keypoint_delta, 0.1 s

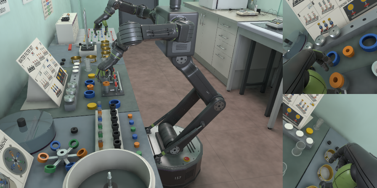R -285 395 1649, 0 100 0, -99 0 -17, 31, tips 15 15 124, 15 79 126, 6 44 74, -10 40 66, -21 39 59. L -201 547 1201, -1 100 -1, 91 2 42, 51, tips 17 -13 124, 24 -80 125, 6 -77 125, -10 -40 66, -22 -39 59. Base. Camera 1409, 0 47 88, 100 -1 0

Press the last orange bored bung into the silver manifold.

R501499501496501498505501500t500500500m500500500r500500500l500500499 L474487507507500498492500503t498501500i499499500m500497500r500500500l500500500 B500500500
